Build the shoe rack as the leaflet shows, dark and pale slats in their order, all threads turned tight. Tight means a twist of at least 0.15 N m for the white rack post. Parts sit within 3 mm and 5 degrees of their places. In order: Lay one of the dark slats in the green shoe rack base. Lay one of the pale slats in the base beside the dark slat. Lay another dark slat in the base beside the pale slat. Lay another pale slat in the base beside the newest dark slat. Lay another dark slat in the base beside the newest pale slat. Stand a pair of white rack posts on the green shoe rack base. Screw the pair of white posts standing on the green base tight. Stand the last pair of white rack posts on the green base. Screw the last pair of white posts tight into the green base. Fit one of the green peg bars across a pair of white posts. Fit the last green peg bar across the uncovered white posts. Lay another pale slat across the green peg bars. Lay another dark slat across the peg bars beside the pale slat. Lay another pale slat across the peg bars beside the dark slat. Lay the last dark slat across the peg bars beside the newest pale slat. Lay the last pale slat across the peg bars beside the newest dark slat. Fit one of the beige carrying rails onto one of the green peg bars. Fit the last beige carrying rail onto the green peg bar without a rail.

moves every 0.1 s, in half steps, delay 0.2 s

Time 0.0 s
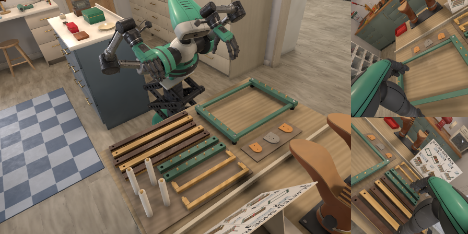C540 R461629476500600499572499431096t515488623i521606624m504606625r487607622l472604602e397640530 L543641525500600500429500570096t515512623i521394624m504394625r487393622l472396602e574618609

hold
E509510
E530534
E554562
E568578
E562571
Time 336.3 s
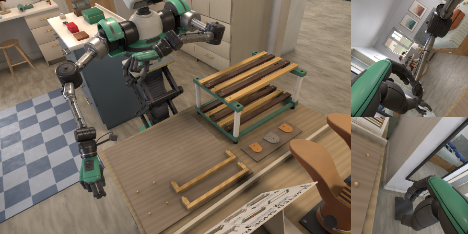C540 R407695377503599490516490402035t515522625i524572626m507572626r490540566l479540559e366625480 L442623458457579457583553514034t515478625i524429626m507429625r490460566l478461560e535620543

hold
hold
hold
hold
R502498501
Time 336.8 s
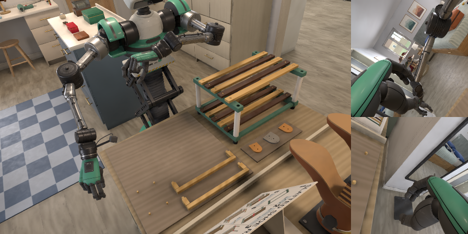C540 R406696377502599490516489402035t515522625i524572626m507572626r490540566l479540559e367626480 L441623458457579456584553513034t515478625i524429626m507429625r490460566l478461560e534621543

L503498499
R502498501
L500500500
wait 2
B501501504
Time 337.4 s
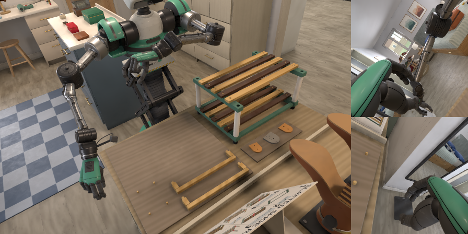C540 R407696377502599490516489402035t515522625i524572626m507572626r490540566l479540559e367626480 L442623458457579456584553513034t515478625i524429626m507429625r490460566l478461560e534621543

B505502516
B510504532
R506502499500500500500 B516507547
B519509558
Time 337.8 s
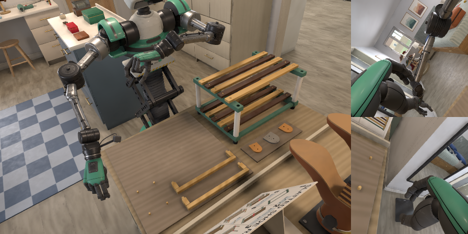C540 R414695375503599490519489402035t515522625i524572626m507572626r490540566l479540559e370626478 L446623458458579455583553516034t515478625i524429626m507429625r490460566l478461560e536621544

B521510566
B522511568
B521510566
B519509559
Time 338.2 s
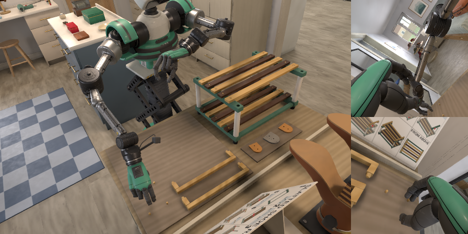C540 R461696369505599491536489407035t515522625i524572626m507572626r490540566l479540559e396626463 L478624455467579448579553531034t515478625i524429626m507429625r490460566l478461560e548621556

B515507548
B511505533
B505502516
hold
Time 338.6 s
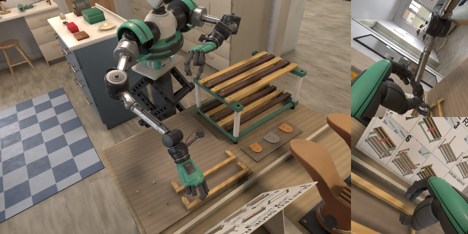C540 R503696371506599491551490414035t515522625i524572626m507572626r490540566l479540559e426626453 L506624459476579444573554543034t515478625i524429626m507429625r490460566l478461560e559621571

hold
hold
hold
hold
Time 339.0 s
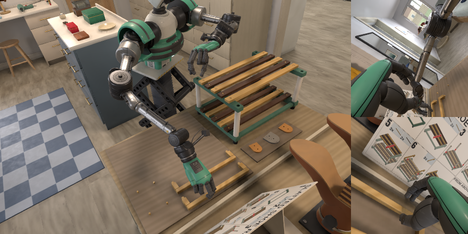C540 R506696371506599491552489415035t515522625i524572626m507572626r490540566l479540559e430626451 L507623459477579443572553544034t515478625i524429626m507429625r490460566l478461560e561621573

hold
hold
hold
R499514503
